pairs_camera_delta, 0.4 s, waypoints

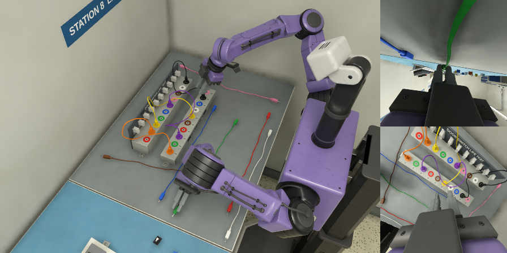R 45 -150 1329, -36 55 75, -33 -83 44, 21. L -45 289 1223, -43 90 2, 85 41 -33, 11. Base. Camera 1149, 0 -65 -76

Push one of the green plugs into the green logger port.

R: position x=+1 y=+0 z=+0 | L: position x=+7 y=-113 z=-45 rotation rx=+25.2 ry=-9.7 rz=-10.2 grip=-11 | base forward=+0 left=+0 turn_left=+0.0
